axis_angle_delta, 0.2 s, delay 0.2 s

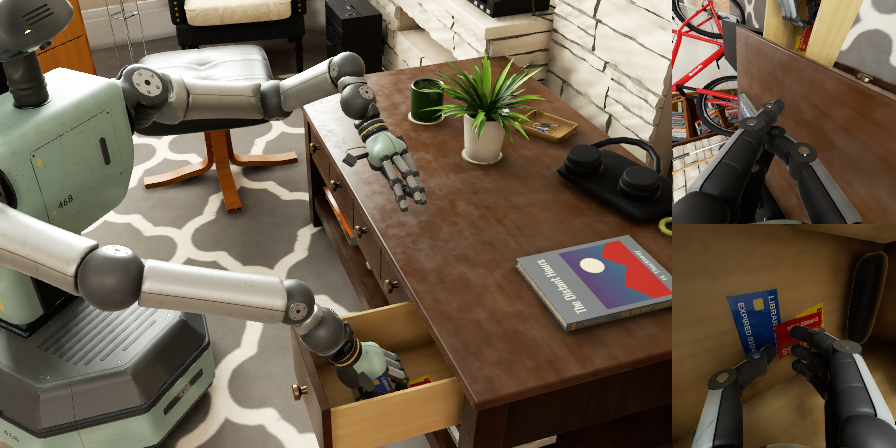R 761 52 32, 38 37 -85, 60 60 53, 16, tips 0 -18 145, 23 16 147, 0 16 147, -23 16 147. L 666 334 270, 68 -41 -61, -52 31 -79, 0, tips 0 -26 136, 23 -9 155, 0 -33 156, -23 -9 156. Camera 1118 -748 1055, -40 70 -59, 88 48 -3

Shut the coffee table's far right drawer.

right position: -2.2 -1.8 6.4; rotation: 0.66 -0.75 -0.01 3.4; gripper: 1.6; thumb: 0.0 -0.1 0.0; index: 0.0 0.0 0.0; middle: 0.0 0.0 0.0; ring: 0.0 0.0 0.0
left rotation: 0.97 0.10 0.21 0.1; thumb: 0.0 -0.6 -0.5; index: 0.0 -0.1 0.0; middle: 0.0 1.4 -0.2; ring: 0.0 0.1 0.0
